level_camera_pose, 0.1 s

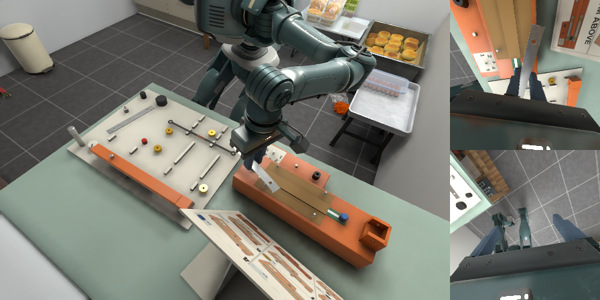R -372 293 911, 0 100 0, -64 0 77, 110. L 76 445 317, -1 100 1, -82 0 -57, 19. Base. Camera 561, 2 79 62, 100 -2 0
R407573478500600500436500577110 L519611329499600501418500443019 B500500500

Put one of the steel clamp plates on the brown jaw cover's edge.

L528612322499600501427500431014
